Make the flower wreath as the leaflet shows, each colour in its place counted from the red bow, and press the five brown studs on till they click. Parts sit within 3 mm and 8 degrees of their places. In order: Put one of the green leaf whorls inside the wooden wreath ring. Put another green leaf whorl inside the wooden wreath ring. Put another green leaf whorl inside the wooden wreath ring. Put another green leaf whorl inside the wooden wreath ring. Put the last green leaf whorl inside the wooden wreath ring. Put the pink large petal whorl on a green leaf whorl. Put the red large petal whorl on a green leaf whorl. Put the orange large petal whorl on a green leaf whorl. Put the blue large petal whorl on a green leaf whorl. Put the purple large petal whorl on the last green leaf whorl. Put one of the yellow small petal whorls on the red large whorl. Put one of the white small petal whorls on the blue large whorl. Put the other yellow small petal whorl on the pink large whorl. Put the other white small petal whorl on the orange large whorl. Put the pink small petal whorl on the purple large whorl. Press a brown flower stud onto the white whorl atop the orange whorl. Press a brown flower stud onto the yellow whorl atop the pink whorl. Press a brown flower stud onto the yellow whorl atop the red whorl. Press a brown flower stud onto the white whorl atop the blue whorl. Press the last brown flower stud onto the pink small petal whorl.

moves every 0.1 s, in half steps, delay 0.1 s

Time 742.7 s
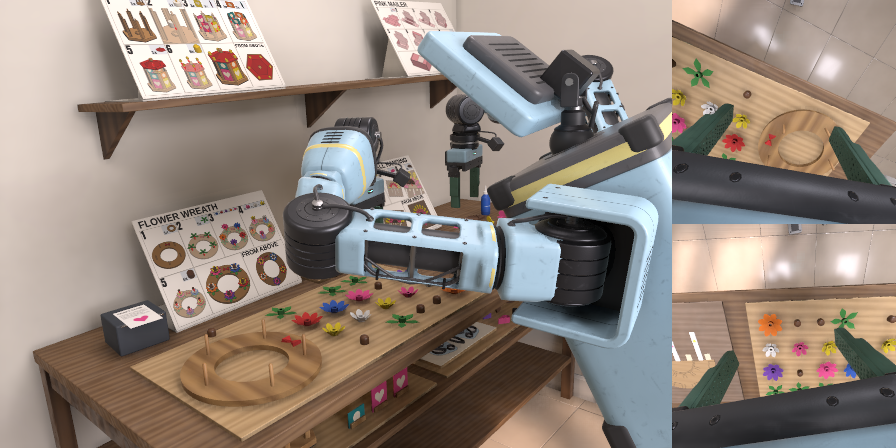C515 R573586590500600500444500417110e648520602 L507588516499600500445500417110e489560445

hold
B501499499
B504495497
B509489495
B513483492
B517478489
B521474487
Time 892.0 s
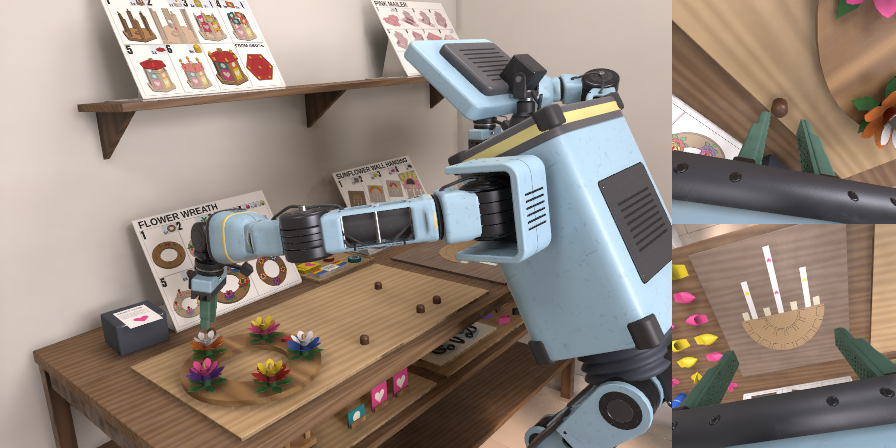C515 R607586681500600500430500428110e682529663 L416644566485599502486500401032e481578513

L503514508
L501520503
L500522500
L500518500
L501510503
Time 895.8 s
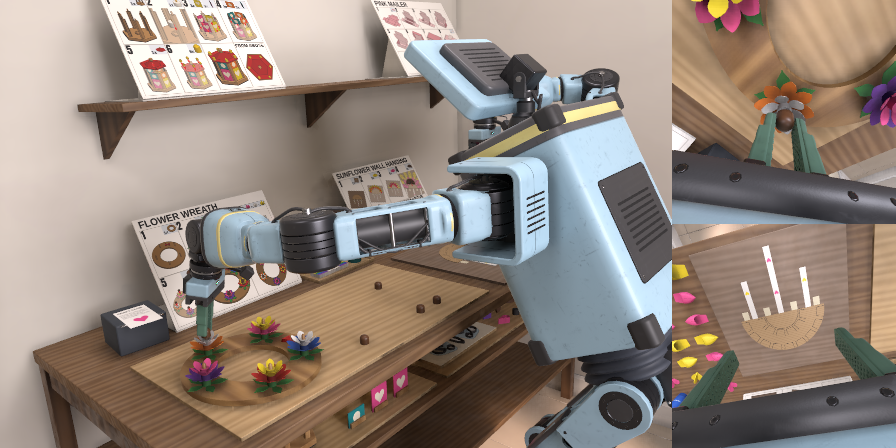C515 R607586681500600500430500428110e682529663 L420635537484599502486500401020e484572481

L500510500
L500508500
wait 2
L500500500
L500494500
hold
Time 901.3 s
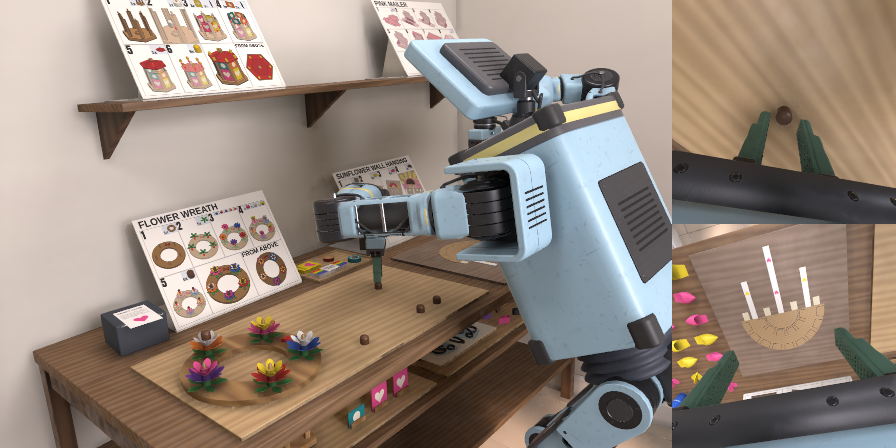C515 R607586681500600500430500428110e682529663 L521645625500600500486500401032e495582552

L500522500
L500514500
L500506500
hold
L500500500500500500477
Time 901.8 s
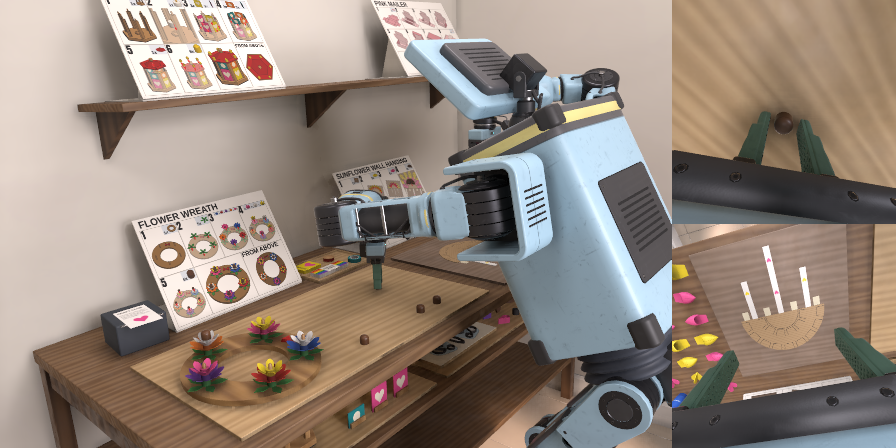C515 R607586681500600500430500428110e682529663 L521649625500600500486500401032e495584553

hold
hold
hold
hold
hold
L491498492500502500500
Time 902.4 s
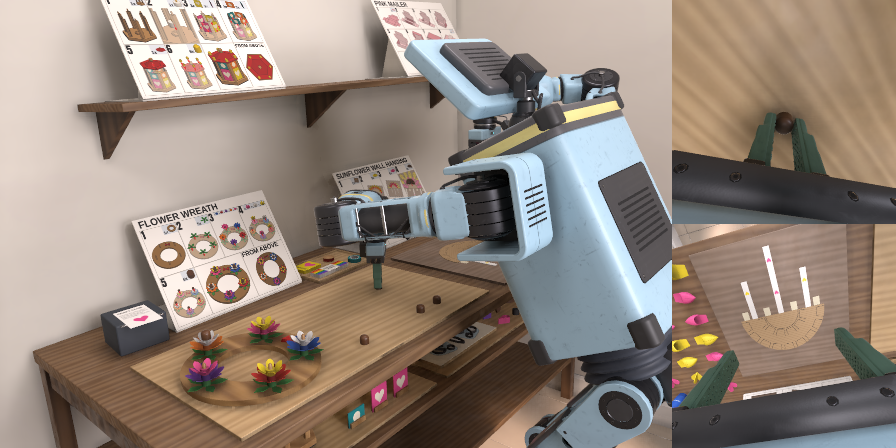C515 R607586681500600500430500428110e682529663 L521649625500600500486500401020e495584553

L477494477500504500500
L457488458500506500500e469486452
L441484440500506500500e460480435
L430480429500506500500
L428480425500506500500
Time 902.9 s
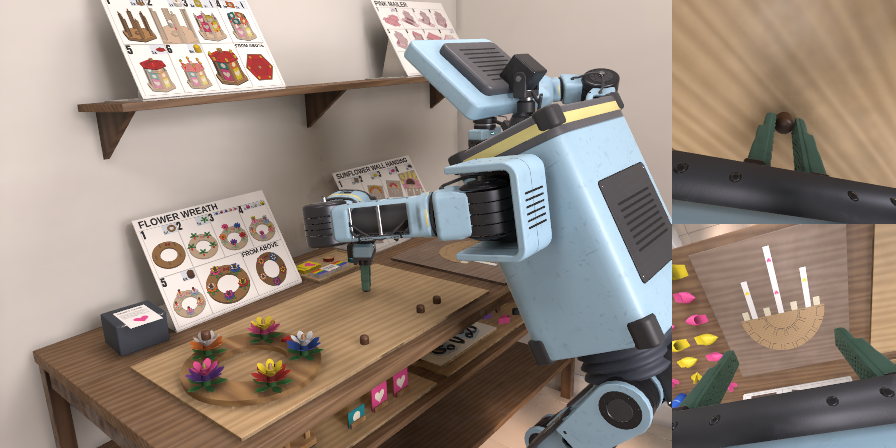C515 R607586681500600500430500428110e682529663 L508646613500600501481500402020e487581539

L425478426498508499500
L425478426498508499500
L426480425500506500500
L426480425500506500500
L426480425498508499500
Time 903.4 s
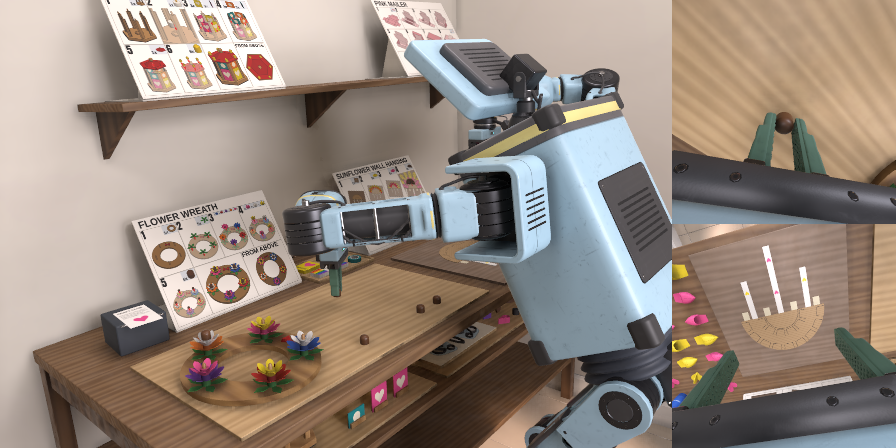C515 R607586681500600500430500428110e682529663 L488640593500600501475501403020e481577516

L426478425498508499500
L426480425500506500500e498480428
L426480425500506500500
L426480425500506500500
L425478426499506502500
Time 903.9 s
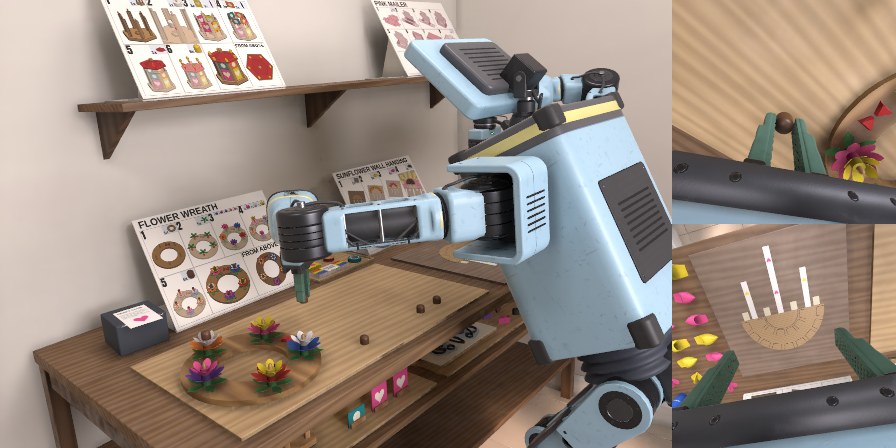C515 R607586681500600500430500428110e682529663 L468635573501600501468501405020e481573496

L427478427499506502500
L430482431500508500500
L441484440500508500500
L453488452498506499500
L469492467497504501500
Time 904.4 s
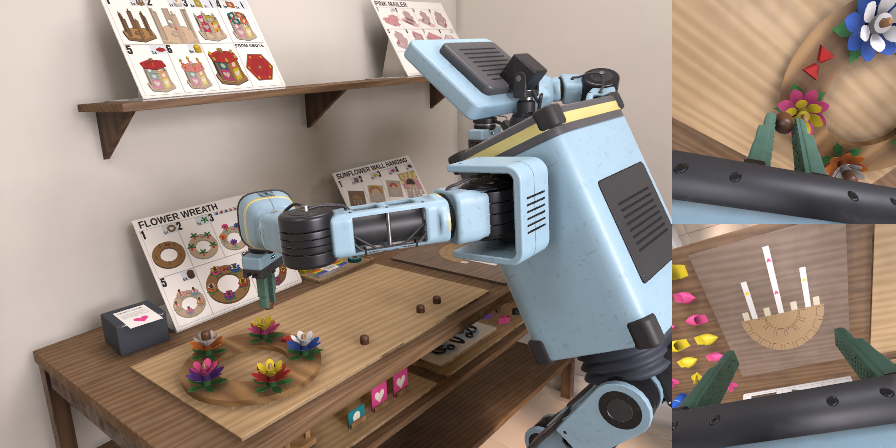C515 R607586681500600500430500428110e682529663 L451630556501600500462501407020e483572485

L480494481499502502500
L491496492
hold
hold
L505506498
L509510495
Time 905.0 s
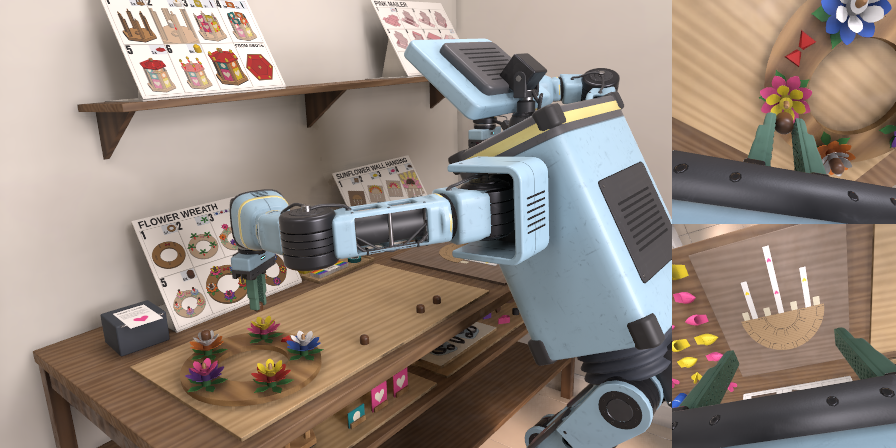C515 R607586681500600500430500428110e682529663 L448629553500600500461500408020e483571484

L509514495
L506514496
L503514497
L501514498
L501514498
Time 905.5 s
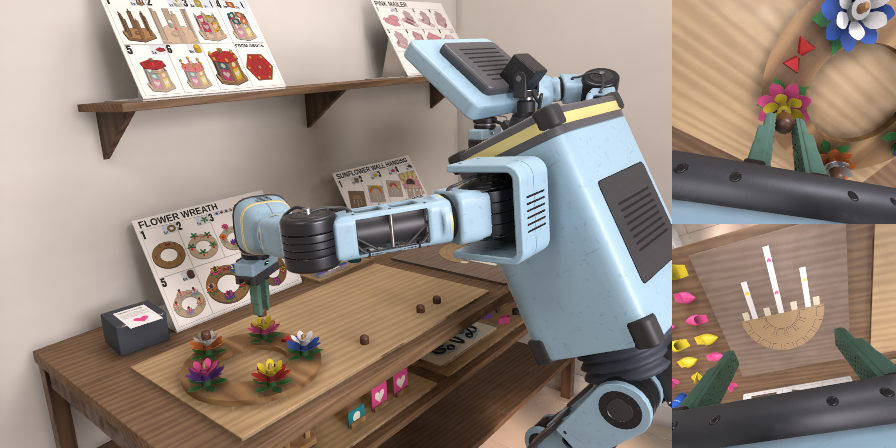C515 R607586681500600500430500428110e682529663 L450633552500600500461500408020e484573482

L500516500
L500516500
L500516500500502500500
L500512500
L500510500
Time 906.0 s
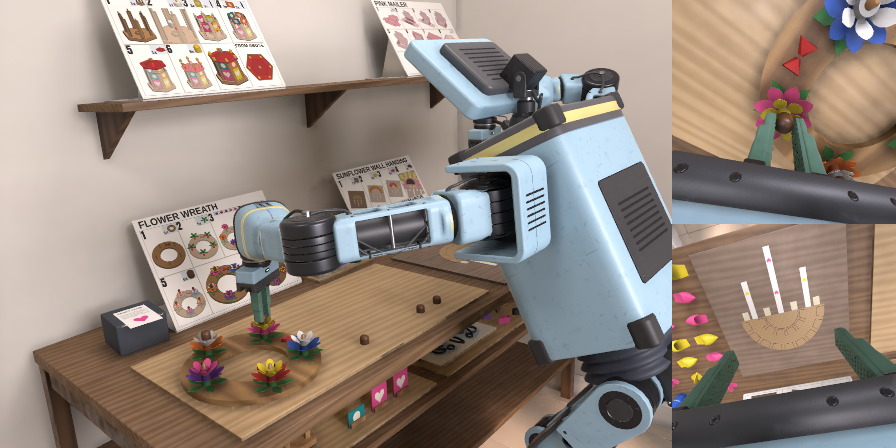C515 R607586681500600500430500428110e682529663 L450637552500600500461500408020e484574482

L500508500
hold
hold
L500502500e500492500
L500496500
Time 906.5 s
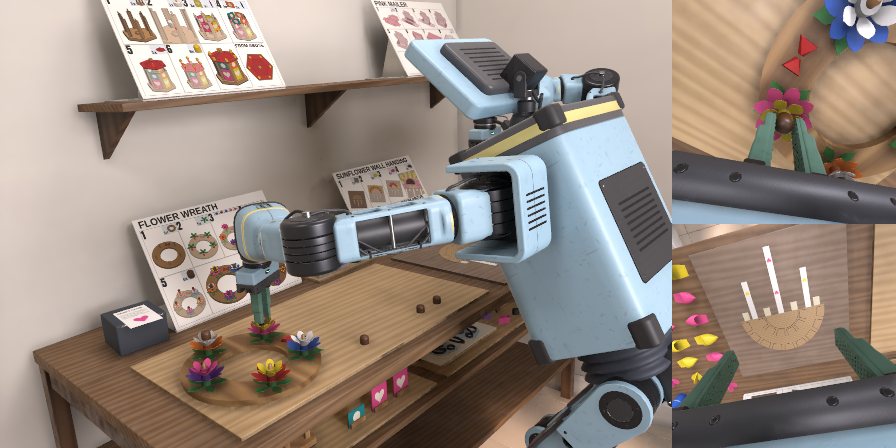C515 R607586681500600500430500428110e682529663 L450637552500600500460500408020e484574482

L500494500
hold
hold
hold
L500500500
L500502500500500500514
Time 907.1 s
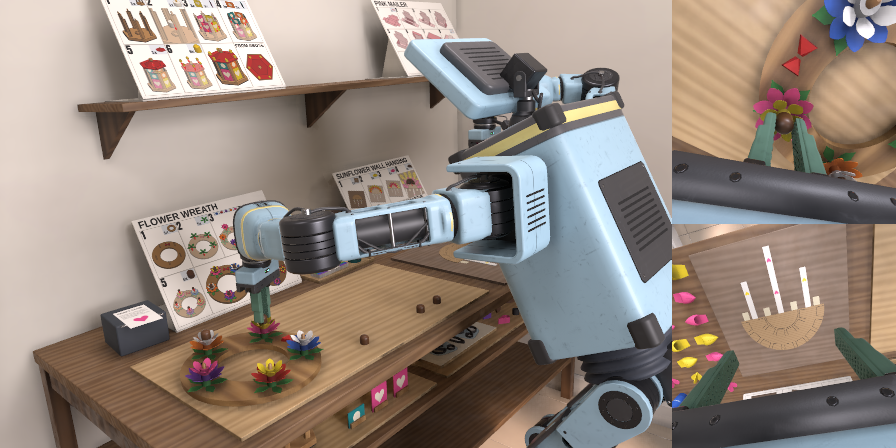C515 R607586681500600500430500428110e682529663 L450637552500600500460500408020e484573482

L500502500500500500506
hold
hold
hold
hold
L502486501
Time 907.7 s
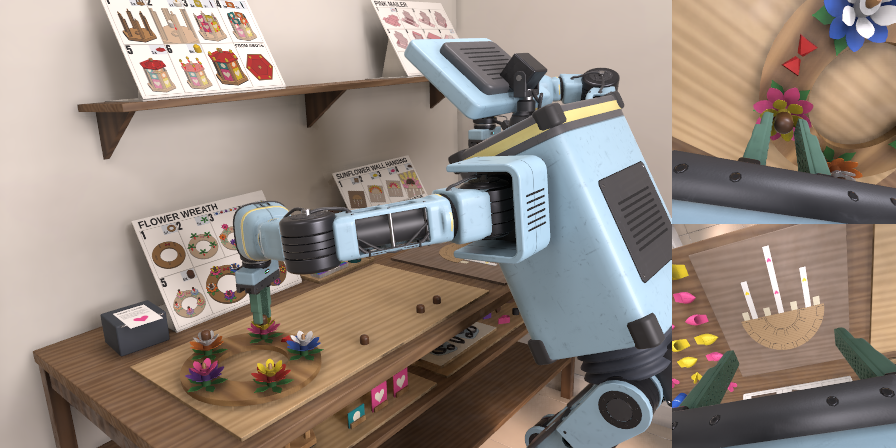C515 R607586681500600500430500428110e682529663 L450637552500600500460500408026e484573482

L506470502500498500500
L531458513500496500500
L561458524500494500506
L585478536500490500500
L596502539500488500500
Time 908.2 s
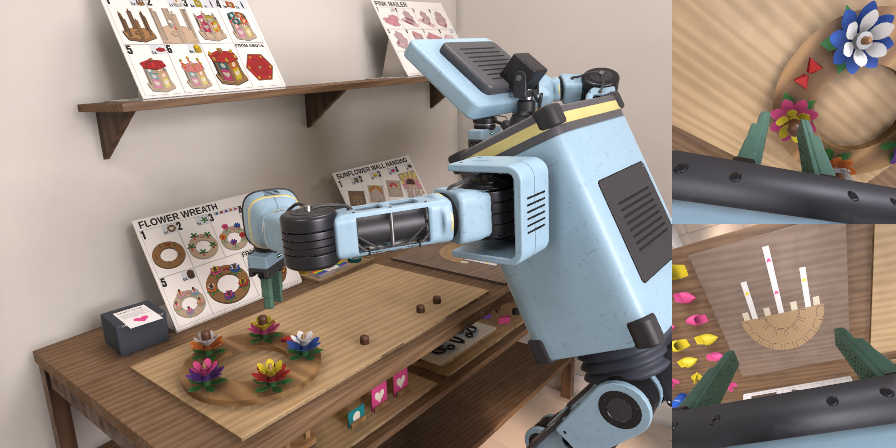C515 R607586681500600500430500428110e682529663 L462628557499600500465500406032e484571482

L602516542499488497500
L604518542501488498500e492502529
L604516542500488500500e491500537
L602516542500488500500e490506544
L602516542501488498500e491510553
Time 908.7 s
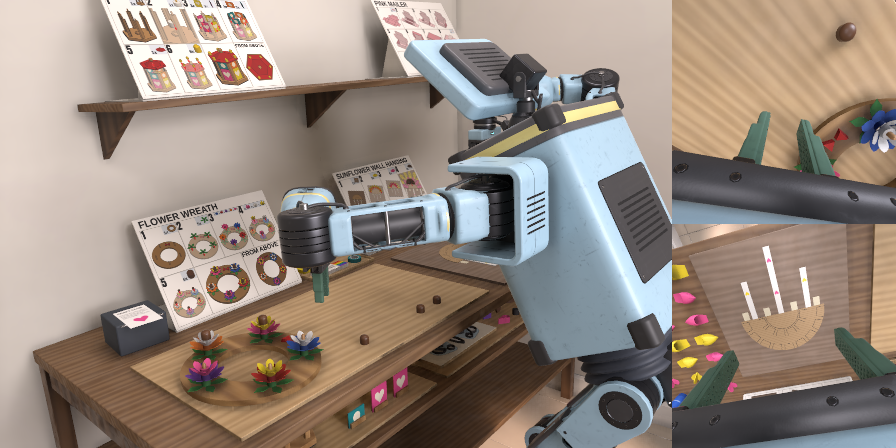C515 R607586681500600500430500428110e682529663 L489633568499600500476500403032e482572490

L604518542501488498500e491512561
L604516542501486498500e493512571
L604518542501486498500
L602518542500488500500
L603518540500488500500
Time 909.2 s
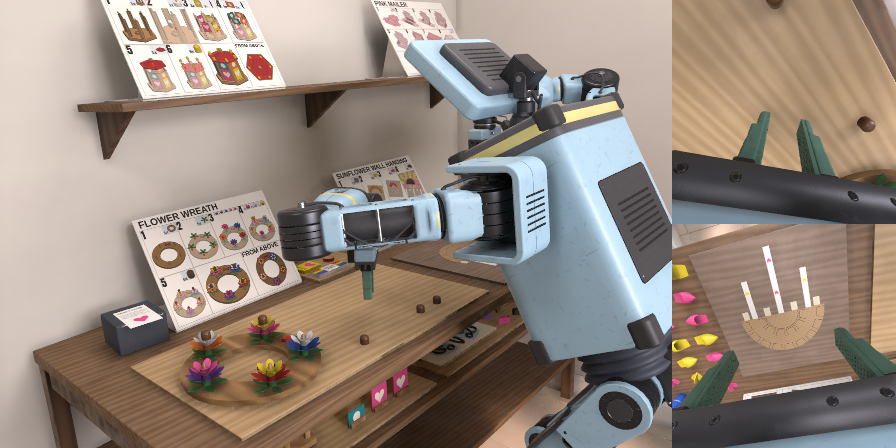C515 R607586681500600500430500428110e682529663 L514637577500600500486500401032e480575505

L603518540500488500500
L602516542501488498500e522518601
L602516542501488498500
L596516539500486500500
L584514532500486500500
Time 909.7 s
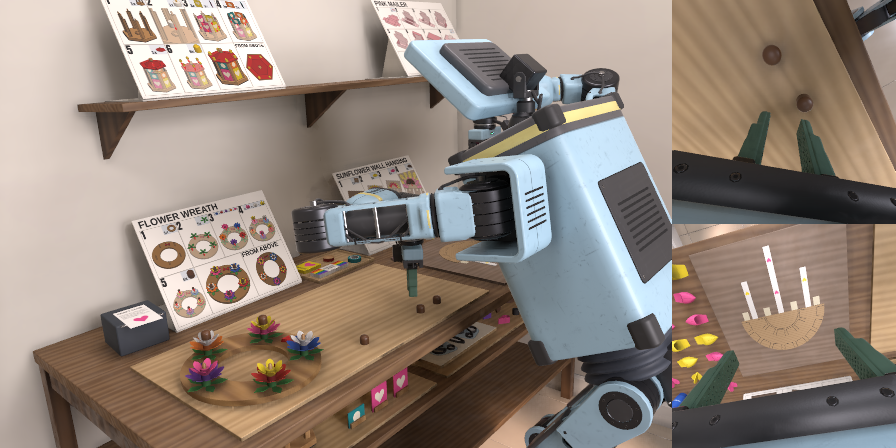C515 R607586681500600500430500428110e682529663 L544642589500600500499500400032e487582537

L567510527501488498500
L546508520501492498500
L528504512500494500500
L513502506
hold
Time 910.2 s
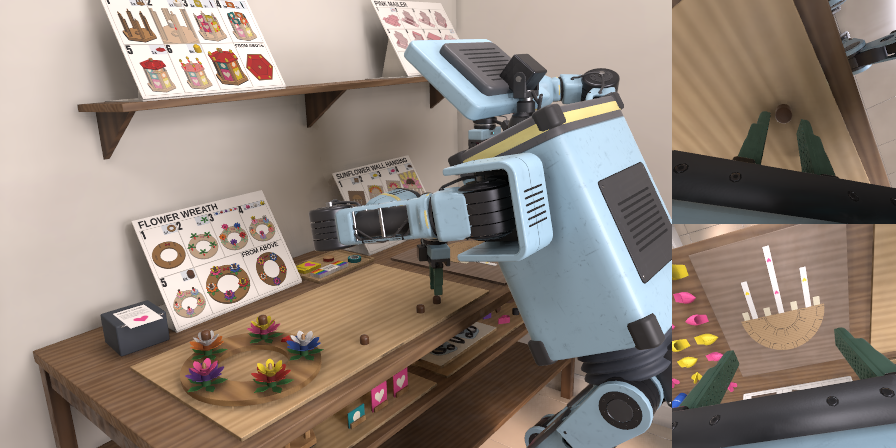C515 R607586681500600500430500428110e682529663 L556644594500600500507500400032e493585548

hold
hold
L498506499
L498512499
L498518499
L498522499
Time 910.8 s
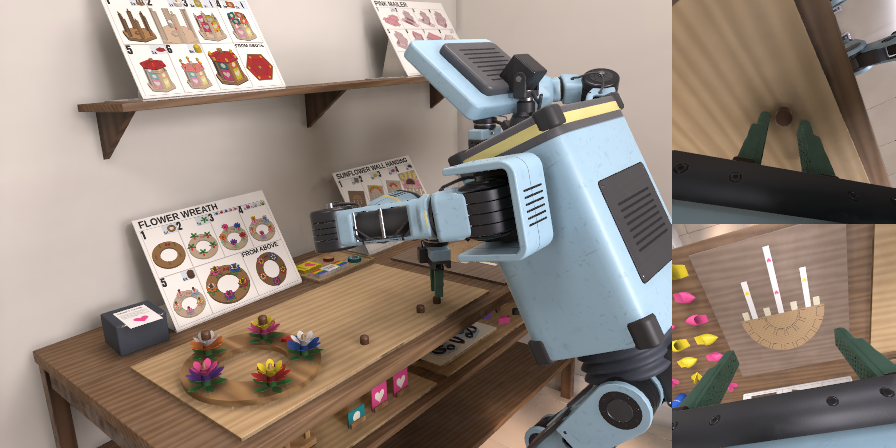C515 R607586681500600500430500428110e682529663 L556645594500600500506500400032e493586548

L501520498
L500514500
hold
hold
L500500500500500500477
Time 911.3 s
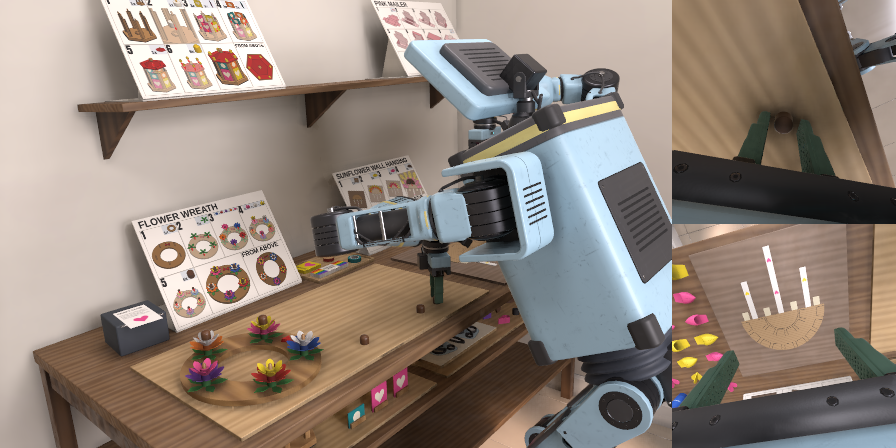C515 R607586681500600500430500428110e682529663 L555649594500600500506500400032e493588548

hold
hold
hold
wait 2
L494490493
L483476484
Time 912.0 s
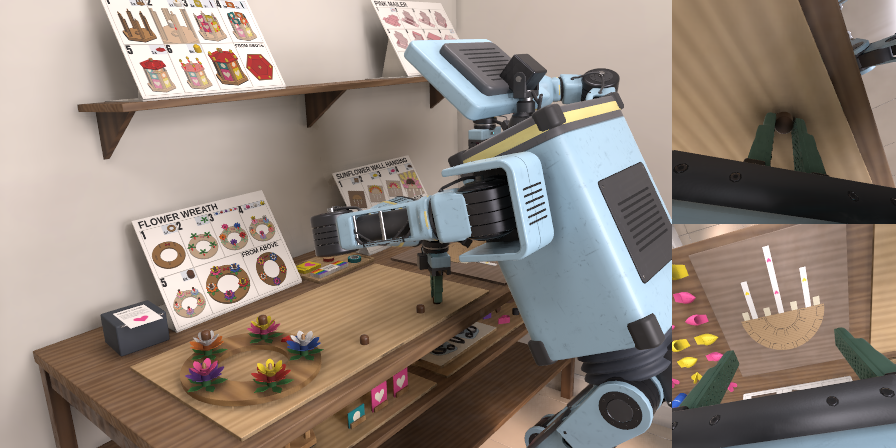C515 R607586681500600500430500428110e682529663 L555649594500600500507500400020e493588548

L464464467
L450456450e461464433
L434462435e456462409
L426472429
L423482426
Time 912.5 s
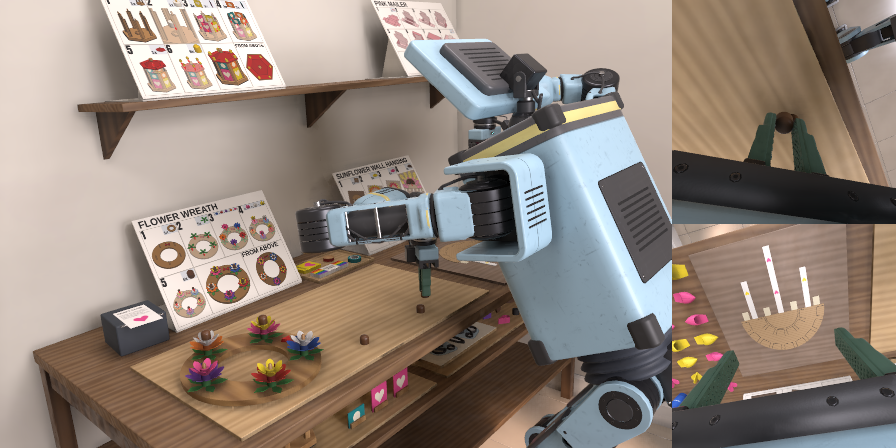C515 R607586681500600499430500428110e682529663 L543640581500600500506500400020e483580527

L423486426
L423490426
L423490426
L423488426e511476372
L423488426
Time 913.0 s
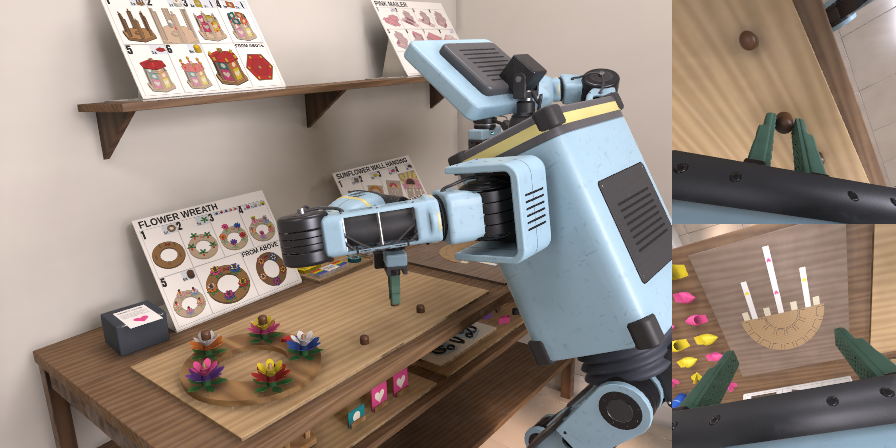C515 R607586681500600500430499428110e682529663 L524636563500600500506500400020e481577499

L421490425
L421490425
L422488423
L423488426
L423490426
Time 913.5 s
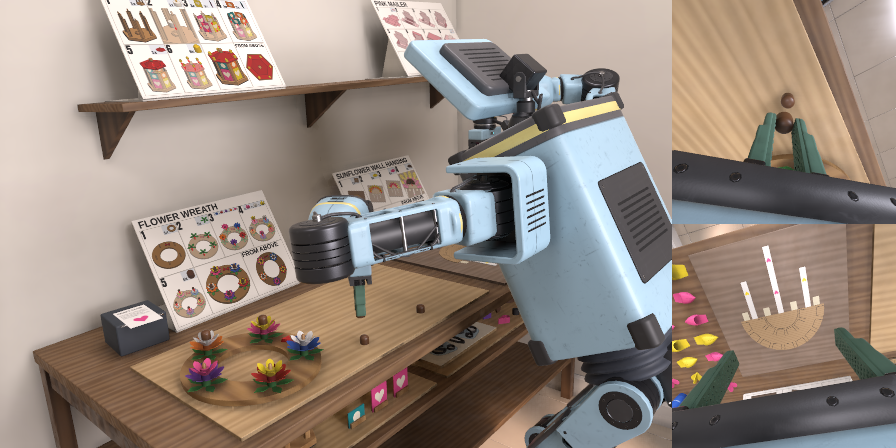C515 R607586681500600500430500428110e682529663 L501633541500600500506500400020e493572462

L423492426
L421492425
L422494423
L422494423
L423496426
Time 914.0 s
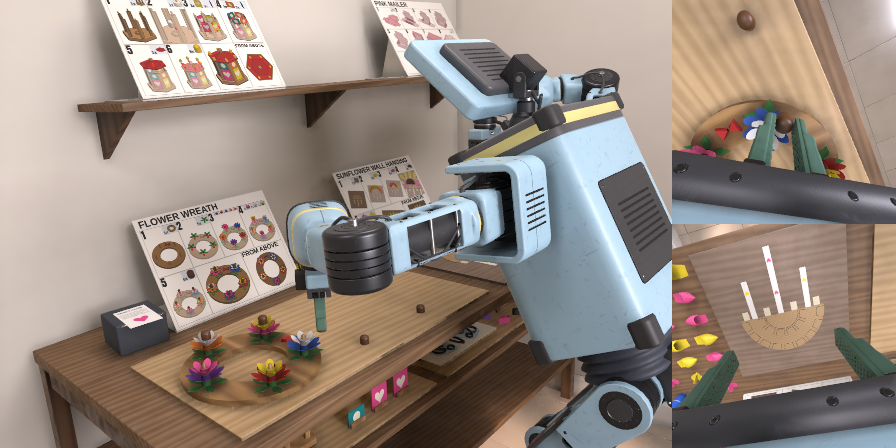C515 R607586681500600500430500428110e682529663 L482631523500600500506500400020e503570449

L424496428e524502475
L428496430e516504483
L439496439e511504490
L451498453
L466500468
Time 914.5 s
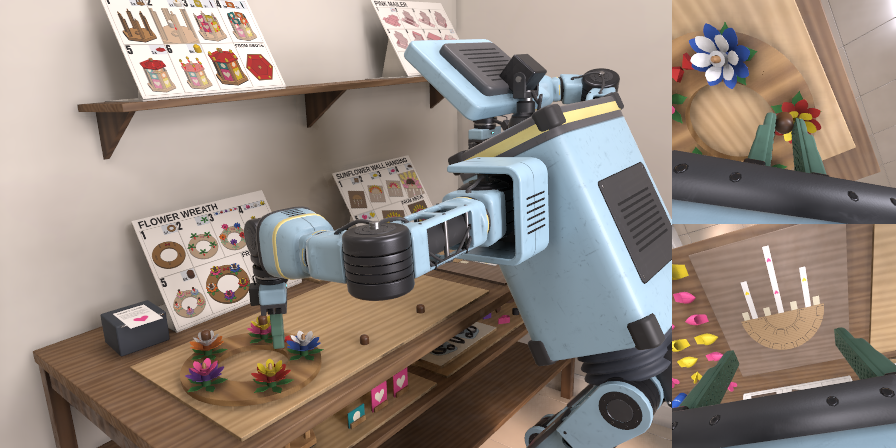C515 R607586681500600500430500428110e682529663 L461630503500600500507500400020e510570443

L480498481
L491500490
L497500497
hold
hold
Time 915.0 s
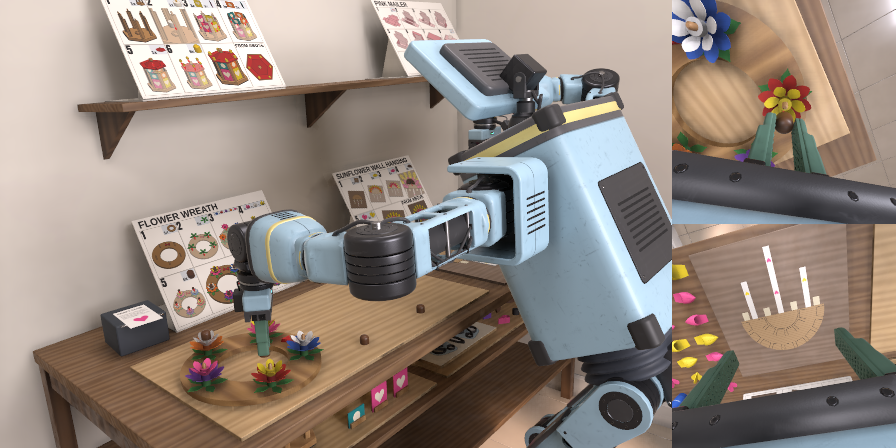C515 R607586681500600500430500428110e682529663 L457630499500600500506500400020e510570443

L504504502
L508510501
L509512499
L508514501
L506514502
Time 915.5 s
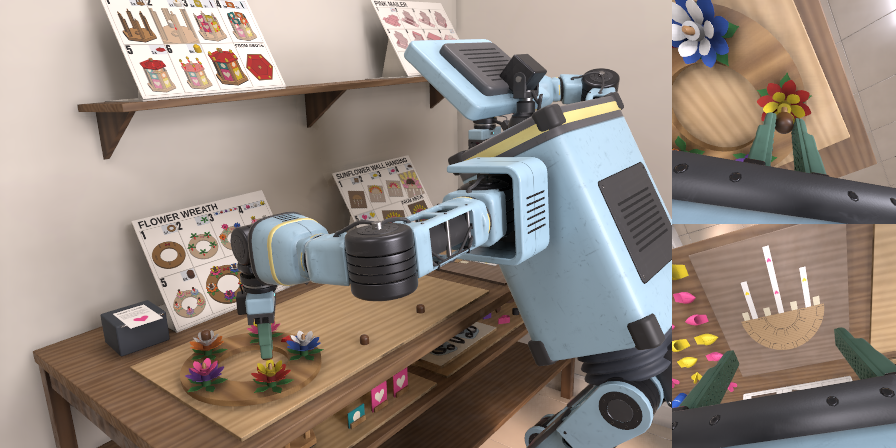C515 R607586681500600500430500428110e682529663 L459632500500600500506500400020e511570442

L502512501
L500514500
L500516500
L500516500
L500514500
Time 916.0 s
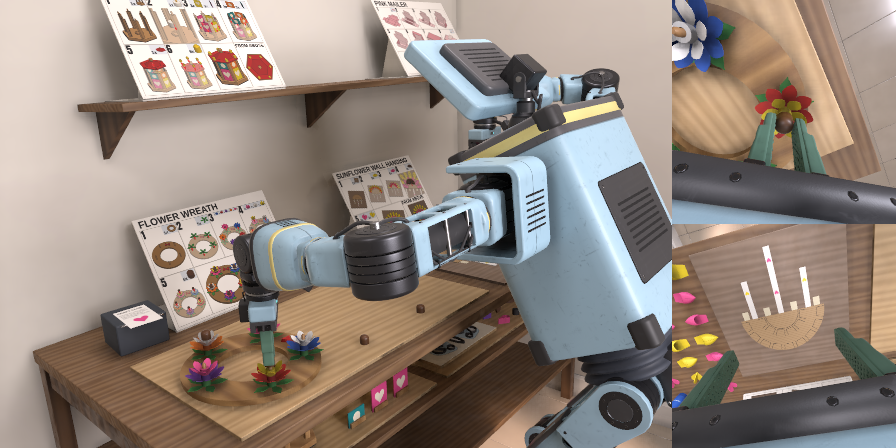C515 R607586681500600500430500428110e682529663 L459636500500600500506500400020e510570442

L500512500
L500510500
L500510500
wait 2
L500502500
L500494500
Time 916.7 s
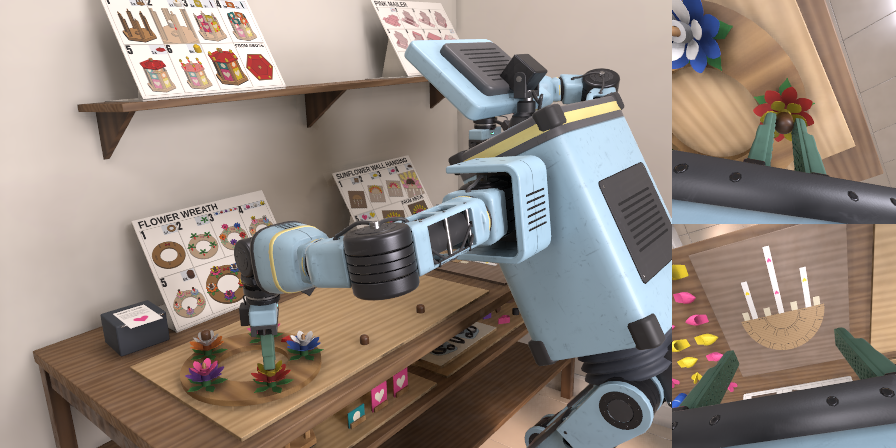C515 R608586681500600500430500428110e682529663 L459637500500600500507500400020e510570442

hold
L500494500
hold
hold
hold
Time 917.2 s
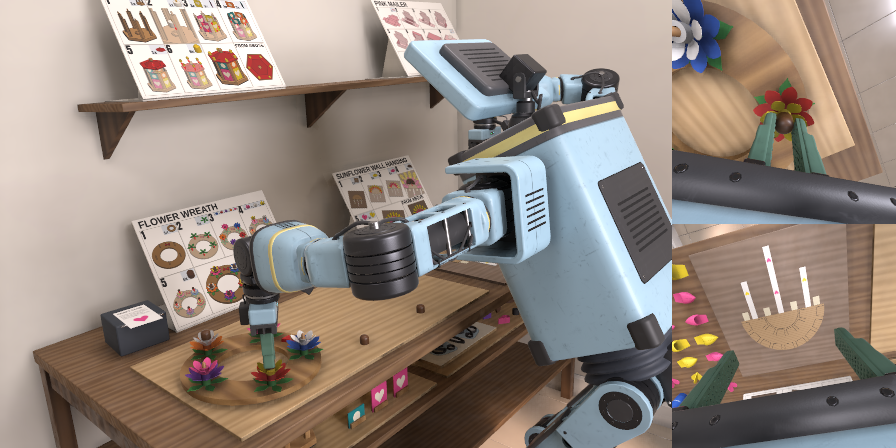C515 R607586681500600500430500428110e682529663 L459636500500600500506500400020e510569442

L500500500
L500502500500500500515
L500502500500500500506
hold
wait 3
L500486500
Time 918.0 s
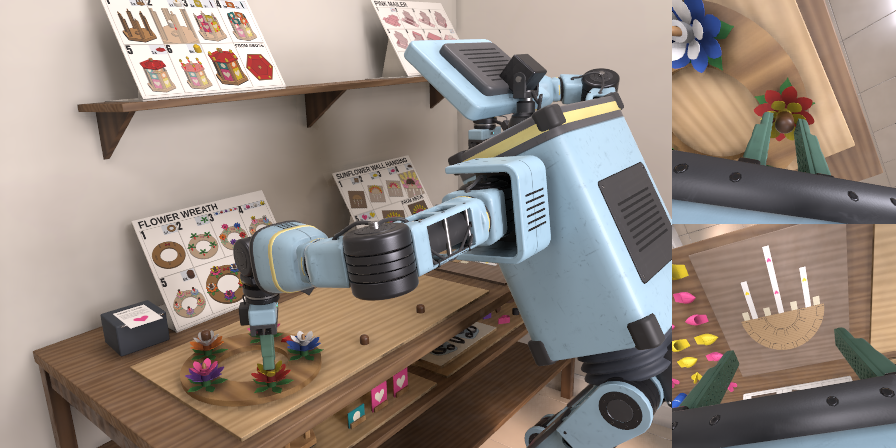C515 R607586681500600500430500428110e682529663 L459637500500600500506500400026e510569442

L505470504
L526460526502498501500
L549462547500494500506
L568482564500492500500
L577504574500492500500
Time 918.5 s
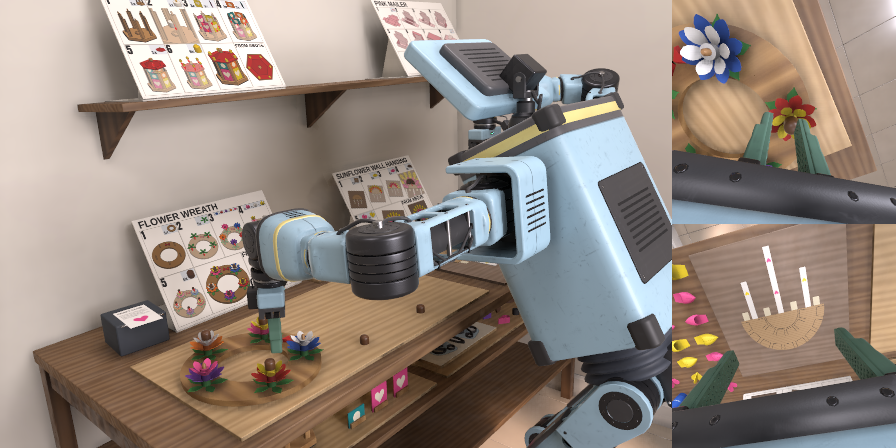C515 R607586681500600500430500428110e682529663 L466629506500600500509500400032e510569443

L580518578501492498500
L580522578501490498500
L581524576501490498500
L580528573500490500500
L576534572500490500500
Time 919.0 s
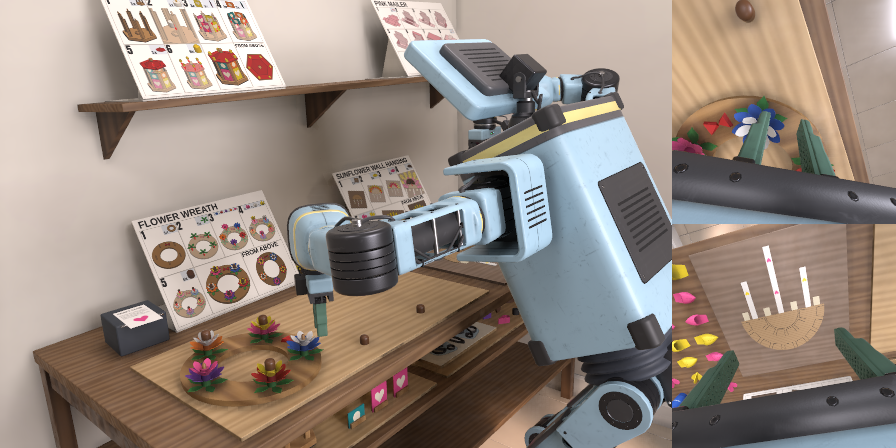C515 R607586681500600500430500428110e682529663 L486633525500600500517500401032e503570449

L572538570501492498500e448514569
L564536560501492498500e456512568
L549528547502490501500e467510557
L535522530500492500500
L521512518500496500500
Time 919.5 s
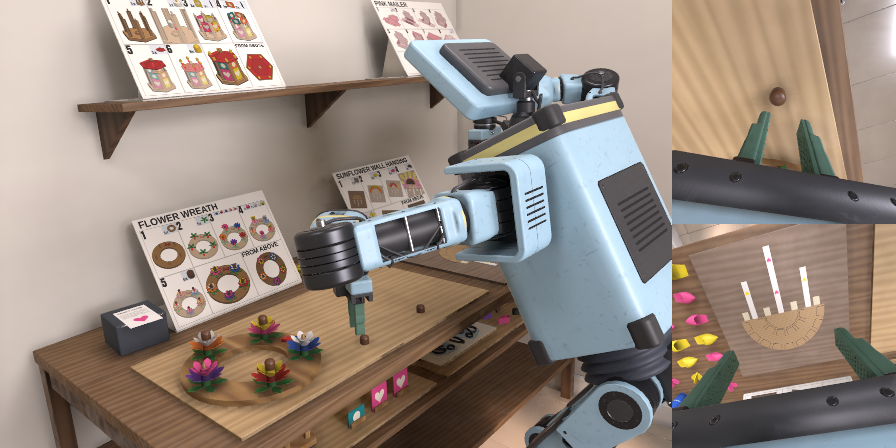C515 R607586681500600500430500428110e682529663 L505643542500600500526500403032e490574468

L509506508
hold
hold
hold
hold
L498506499
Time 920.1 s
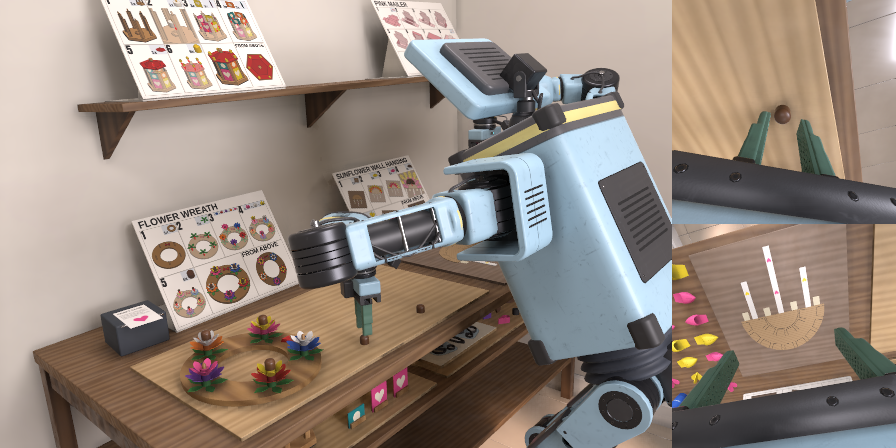C515 R607586681500600500430500428110e682529663 L507644544500600500527500404032e489575470

L497512501
L499520502
L499524502
L500522500
L500514500
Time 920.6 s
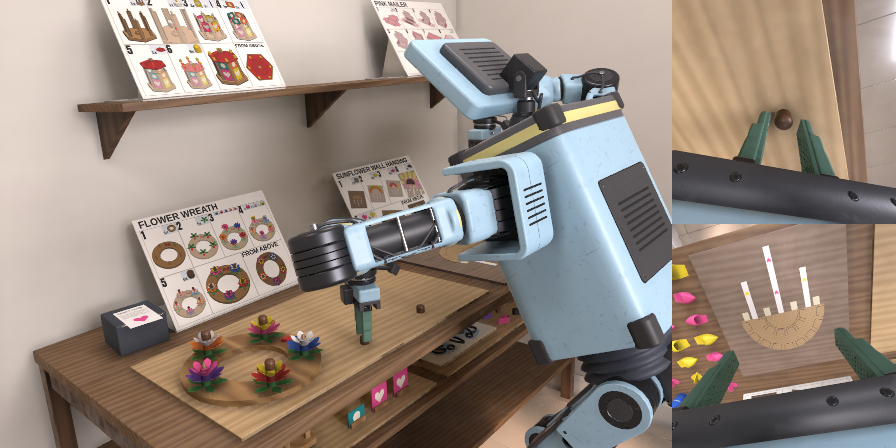C515 R607586681500600500430500428110e682529663 L506649544500600500527500404032e489577471

hold
hold
L500500500500500500477
hold
hold
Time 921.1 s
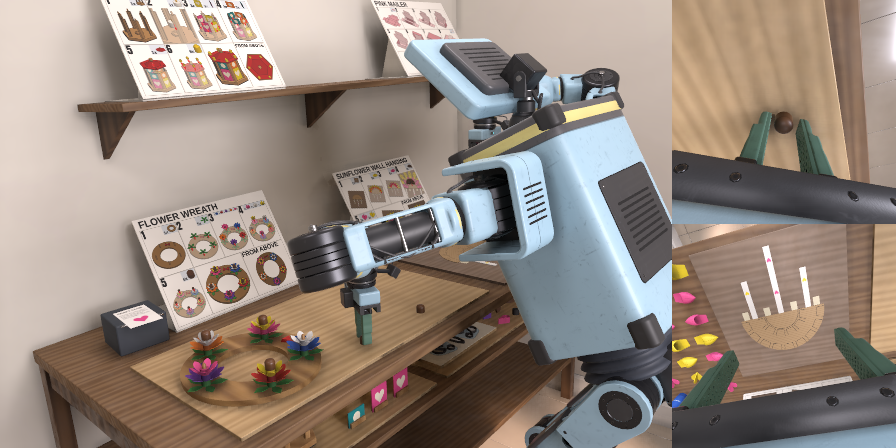C515 R607586681500600500430500428110e682529663 L506649544500600500527500404020e489577471

hold
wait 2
L491492496
L479480489
L460464481
L445450472
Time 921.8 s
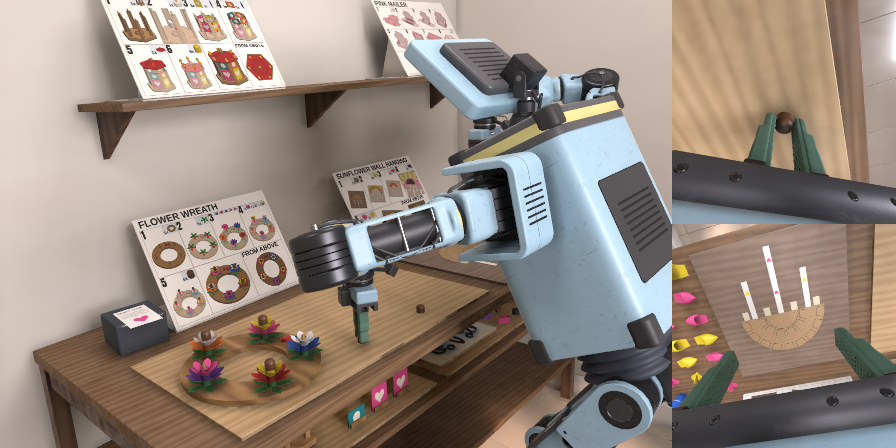C515 R607586681500600500430500428110e682529663 L503647543500600500527500404020e490575467

L431444464
L423444461500498500500
L422452460
L423462461500500500500
L432474466
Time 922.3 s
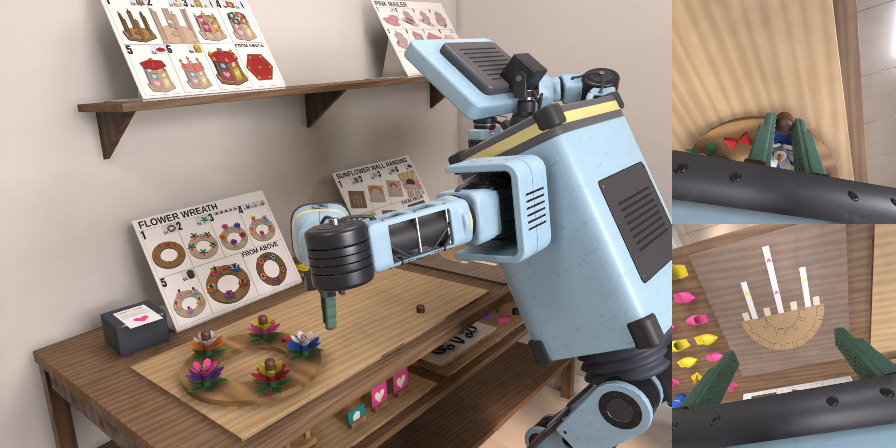C515 R607586681500600500430500428110e682529663 L484633533500600500528500404020e497571456

L445484472
L460490481
L477496488
L489498495
L496500498
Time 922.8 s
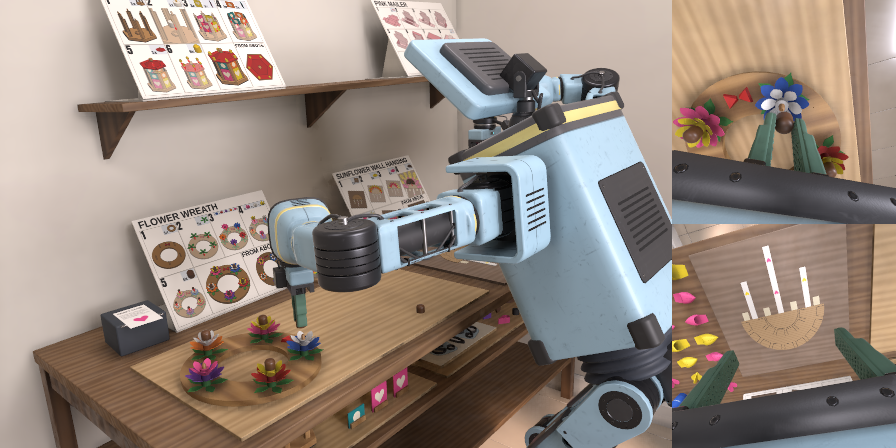C515 R607586681500600500430500428110e682529663 L473629527500600500527500404020e499570454

hold
hold
L505504504
L508510508
L508514508
L504514506
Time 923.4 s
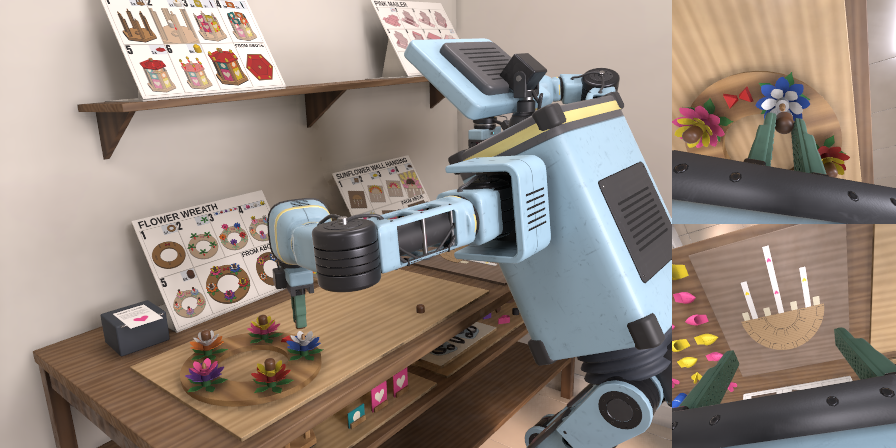C515 R607586681500600500430500428110e682529663 L473631528500600500527500404020e498570455

L503514503
L502514501
L502514501
L500514500
L498516499
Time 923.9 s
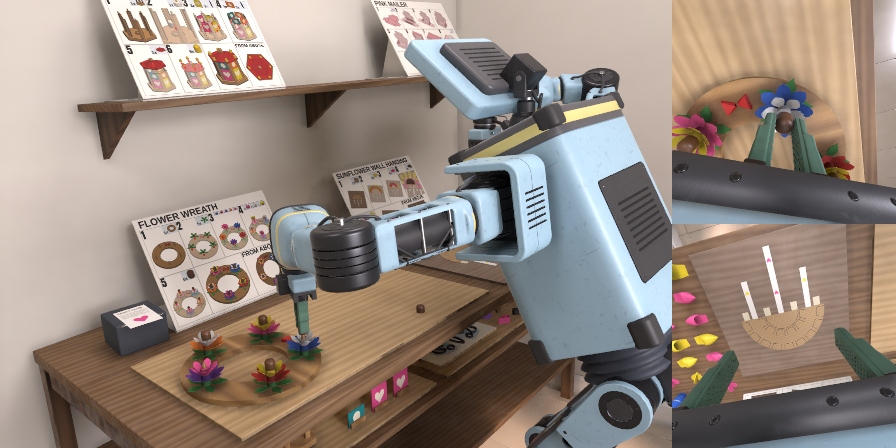C515 R607586681500600500430500428110e682529663 L474635529500600500527500404020e498571455

L500516500
L500514500
L500508500
L502506501
hold
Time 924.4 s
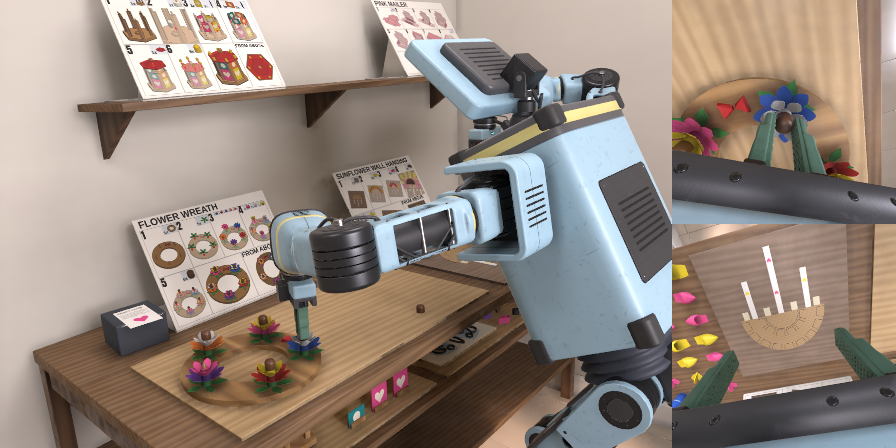C515 R607586681500600500430500428110e682529663 L474637529500600500528500404020e498571455

hold
L502500501
L502494501
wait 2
L500496500
hold
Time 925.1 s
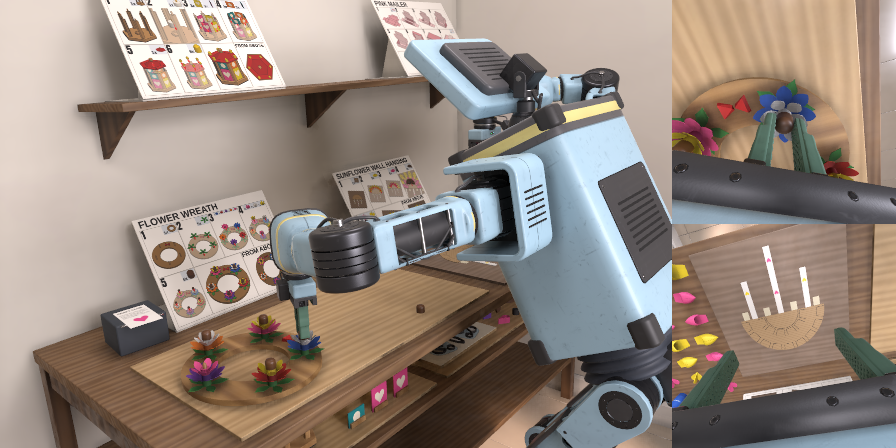C515 R607586681500600500430500428110e682529663 L474637529500600500528500404020e498571455

hold
L500500500
L500504500500500500515
L500504500500500500507
hold
L500500500
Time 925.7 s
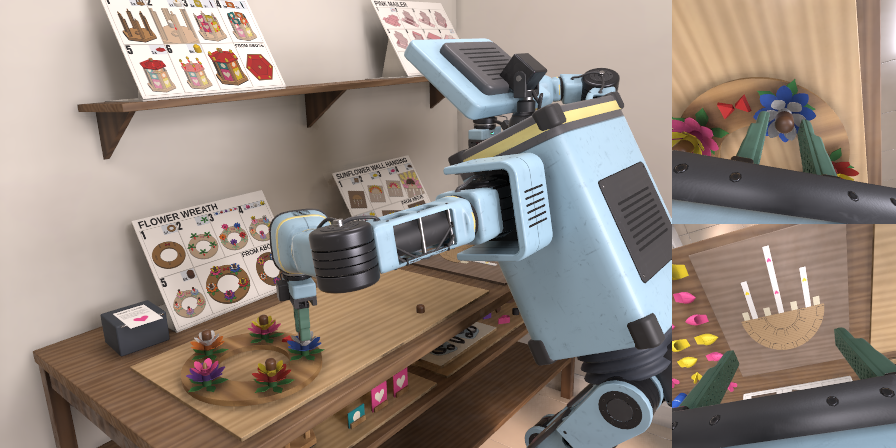C515 R607586681500600500430500428110e682529663 L474637529500600500528500404027e498571455

hold
hold
L500484500
L503468503
L521454518500502500500
L544454534500504500505
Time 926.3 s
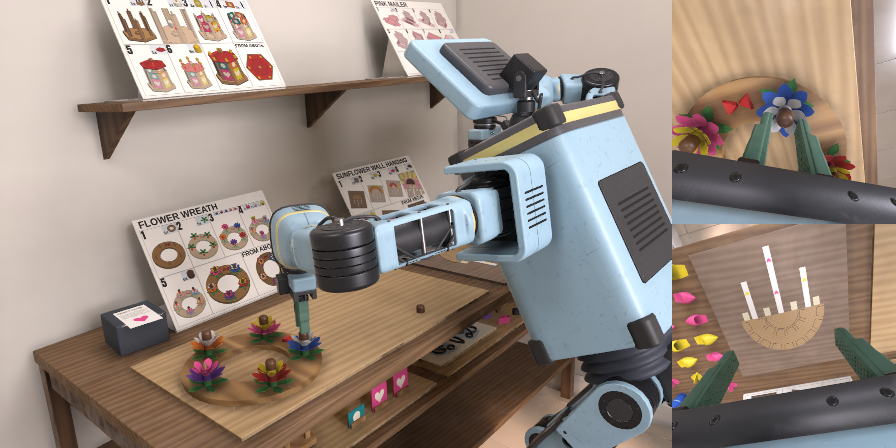C515 R607586681500600500430500428110e682529663 L475632530500600500527500404027e498571455

L567476551500506500500
L582504563500506500500e468500545
L586520568498506499500e461502560
L586522568500508500500e460502572
L589524567501508498500
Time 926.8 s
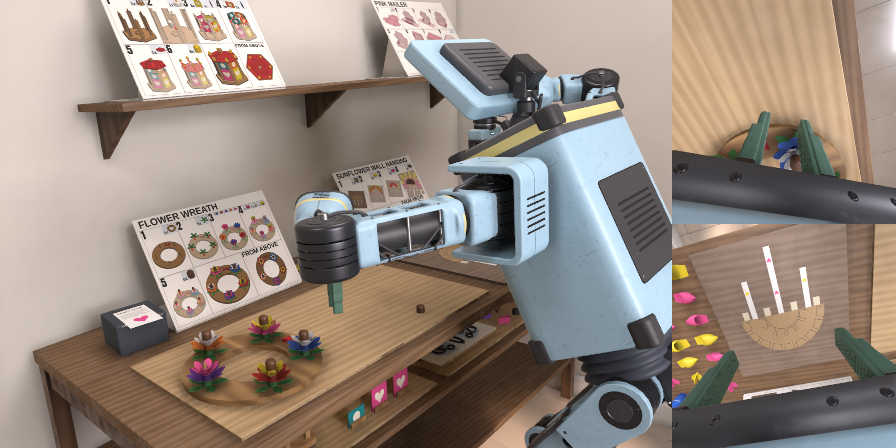C515 R607586681500600500430500428110e682529663 L494630544499600500522500402032e491571465

L587524566501506498500
L587524566501506498500
L587524566500508500500
L586524568500508500500
L586524568501506498500e491520622
